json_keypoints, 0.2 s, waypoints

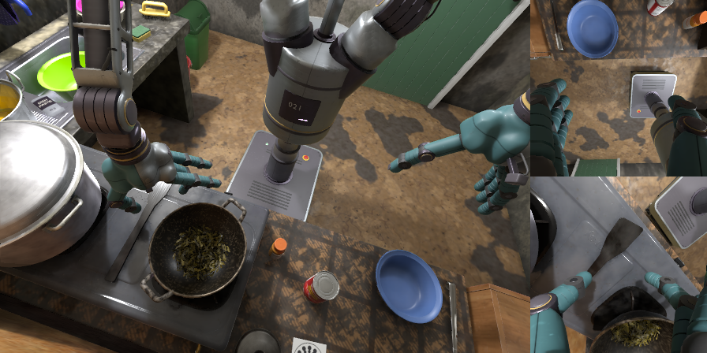R 722 -286 184, -4 3 -100, -73 68 5, 110, tips 0 -71 232, 37 165 206, 0 67 234, -37 165 206. L 481 426 384, 0 0 -100, 0 -100 0, 202, tips 0 120 232, 37 -117 234, 0 -117 234, -37 -117 234. Camera 975 27 877, -54 -6 -84, -32 94 14
{"right": {"points": [727.4, -289.8, 303.7, 769.7, -330.4, 180.5, 674.9, -241.7, 187.3], "thumb": [0.0, -71.0, 232.2], "index": [36.8, 164.7, 206.1], "middle": [0.0, 67.2, 234.4], "ring": [-36.8, 164.7, 206.1]}, "left": {"points": [481.5, 426.2, 504.2, 481.4, 315.4, 384.2, 481.4, 537.1, 384.3], "thumb": [0.0, 119.6, 231.8], "index": [36.8, -116.9, 234.5], "middle": [0.0, -116.9, 234.5], "ring": [-36.8, -116.9, 234.5]}}

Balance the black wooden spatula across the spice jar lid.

{"right": {"points": [726.1, -286.8, 300.1, 768.5, -327.4, 176.9, 673.7, -238.7, 183.6], "thumb": [0.0, -70.5, 232.3], "index": [36.9, 164.6, 206.2], "middle": [0.0, 67.7, 234.4], "ring": [-36.9, 164.6, 206.2]}, "left": {"points": [481.3, 426.2, 504.2, 481.4, 315.5, 384.0, 481.2, 537.2, 384.4]}}
